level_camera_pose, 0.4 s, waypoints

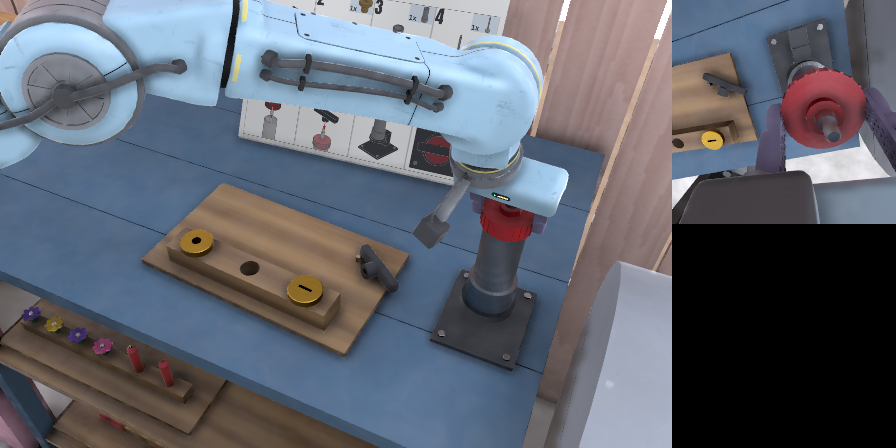R 162 472 524, 19 93 31, 87 -1 -49, 56. Camera 1483, -1 69 72, 100 1 0
R540618381519593531587499451056

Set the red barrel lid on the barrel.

R543618384531593519555499416046
